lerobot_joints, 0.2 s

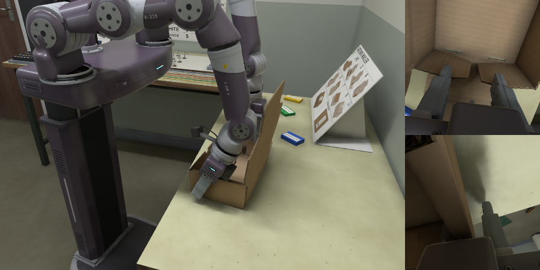R joints -13 76 -7 94 -3 42 13, 384 -124 29, -41 -13 -90, 7 -99 11, 26. L joints -13 41 28 94 -3 16 -74, 428 110 85, 1 1 -100, -100 -2 -1, 53. Torso joints 793. Base. Camera 659 -697 549, -37 79 -49, 90 43 1
{"right_j1.pos": -12.6, "right_j2.pos": 75.8, "right_j3.pos": -6.6, "right_j4.pos": 94.0, "right_j5.pos": -3.0, "right_j6.pos": 42.0, "right_j7.pos": 12.6, "right_grip.pos": 28, "left_j1.pos": -12.5, "left_j2.pos": 41.5, "left_j3.pos": 28.4, "left_j4.pos": 93.8, "left_j5.pos": -2.5, "left_j6.pos": 15.8, "left_j7.pos": -73.7, "left_grip.pos": 56, "t1.pos": 793.5, "forward.pos": 0.0, "left.pos": 0.0, "turn_left.pos": 0.0}

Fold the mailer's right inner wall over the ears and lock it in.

{"right_j1.pos": -13.0, "right_j2.pos": 77.3, "right_j3.pos": -6.9, "right_j4.pos": 92.0, "right_j5.pos": -4.4, "right_j6.pos": 44.6, "right_j7.pos": 13.8, "right_grip.pos": 25, "left_j1.pos": -12.4, "left_j2.pos": 43.4, "left_j3.pos": 28.4, "left_j4.pos": 92.5, "left_j5.pos": -0.9, "left_j6.pos": 15.7, "left_j7.pos": -75.4, "left_grip.pos": 57, "t1.pos": 792.6, "forward.pos": 0.0, "left.pos": 0.0, "turn_left.pos": 0.0}
